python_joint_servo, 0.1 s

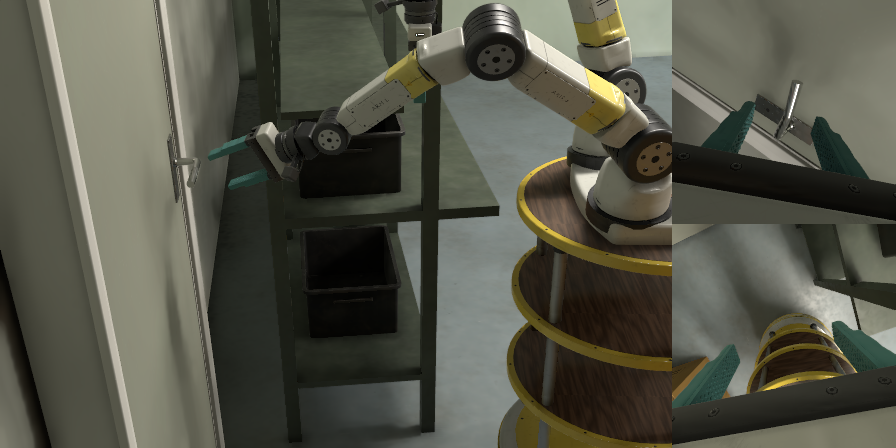R joints -25 13 0 95 -9 75 27, 513 -10 1156, 0 0 -100, 0 -100 0, 110. L joints 14 46 16 85 -17 -15 -85, 913 155 1040, 90 -18 -39, 42 15 90, 68. Camera 513 1712 1728, 10 -88 -46, -100 -9 -4
right.servo_j([-0.428, 0.234, -0.002, 1.664, -0.152, 1.312, 0.469])
right.gripper.move(0.110)
left.servo_j([0.246, 0.801, 0.284, 1.488, -0.295, -0.256, -1.487])
left.gripper.move(0.068)

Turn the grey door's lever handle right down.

left.servo_j([0.134, 0.833, 0.162, 1.506, -0.240, -0.451, -1.565])
